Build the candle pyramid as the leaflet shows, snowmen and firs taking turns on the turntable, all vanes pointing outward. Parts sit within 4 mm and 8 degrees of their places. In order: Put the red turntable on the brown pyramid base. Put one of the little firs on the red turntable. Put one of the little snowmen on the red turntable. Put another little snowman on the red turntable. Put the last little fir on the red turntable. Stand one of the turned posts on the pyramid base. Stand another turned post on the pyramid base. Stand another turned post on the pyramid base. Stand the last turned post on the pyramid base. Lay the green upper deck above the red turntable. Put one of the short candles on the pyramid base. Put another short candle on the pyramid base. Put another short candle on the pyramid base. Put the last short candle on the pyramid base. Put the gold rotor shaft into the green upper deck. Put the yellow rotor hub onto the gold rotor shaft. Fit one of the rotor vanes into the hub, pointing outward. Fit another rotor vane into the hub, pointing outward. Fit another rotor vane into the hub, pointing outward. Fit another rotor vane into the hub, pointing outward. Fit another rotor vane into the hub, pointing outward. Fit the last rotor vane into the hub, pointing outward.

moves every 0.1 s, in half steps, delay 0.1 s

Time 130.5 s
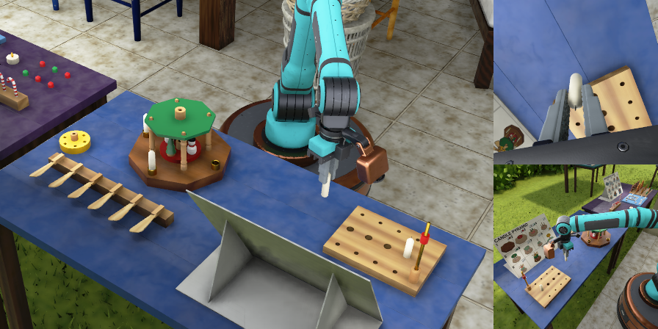C539 R556771586500600499577500564016

R359490588500516502500
R359490586500516502500
R361490588502516502500
R361492588502516502500
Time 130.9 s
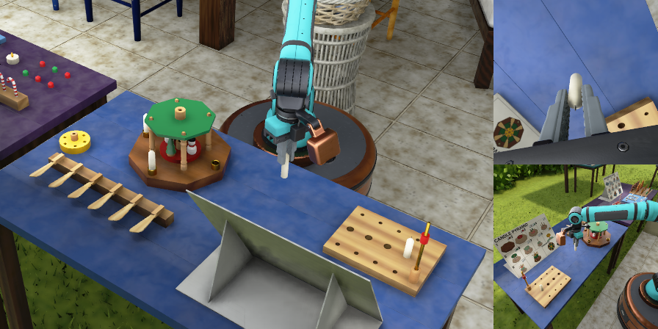C539 R529769602500600499583500555016

R359498588502514502500
R361504586500514502500
R371522581500514500500
R388540572500512500500
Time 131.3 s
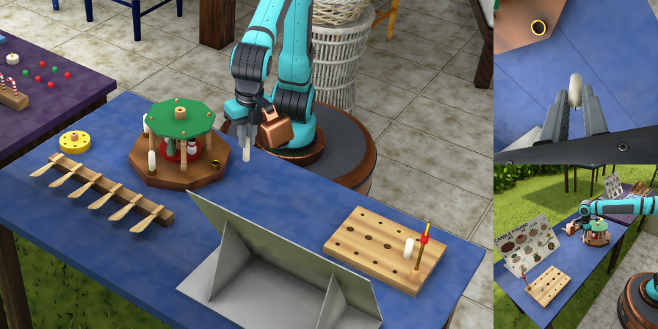C539 R508769615500600500587500549016

R419550552500508502500
R450550531502506502500
R477532515
hold
